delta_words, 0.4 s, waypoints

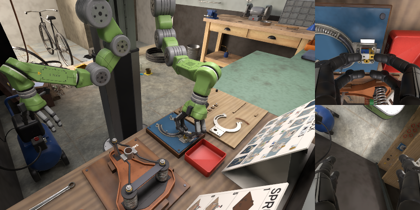R -502 520 584, 0 100 0, 96 0 -28, 126, tips 18 -74 147, 18 74 147, -18 74 147, -18 -74 147. L 123 510 512, -22 95 -21, 68 0 -74, 21, tips 19 18 131, 18 -18 131, -18 -12 128, -18 12 128. Base. Camera 1365, 1 58 82, 100 -1 0

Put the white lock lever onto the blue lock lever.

R right 0 L right 1 down 7 tipaway 0 close 15t500497498i500505497m500500500r500500500 B500500500
